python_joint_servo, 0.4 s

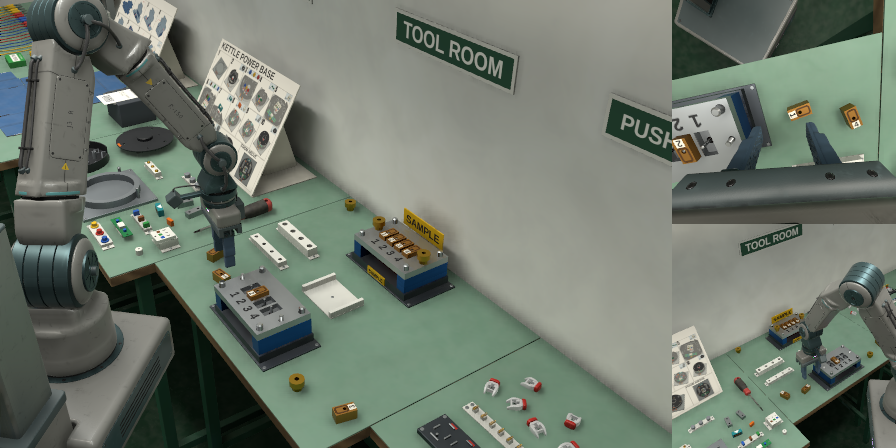R joints -9 26 -39 131 31 33 -1, 393 -156 89, -1 0 -100, 80 60 0, 54. Torso joints 512. Base. Camera -789 -605 943, 83 15 -53, 18 -98 0
arm.servo_j([-0.156, 0.455, -0.685, 2.286, 0.542, 0.568, -0.025])
arm.gripper.move(0.054)
torso.move(0.512)
base.move(0.000, 0.000, 0.000)

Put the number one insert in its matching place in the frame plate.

arm.servo_j([-0.073, 0.548, -0.513, 2.269, 0.614, 0.463, -0.308])
base.move(0.000, 0.000, -0.001)
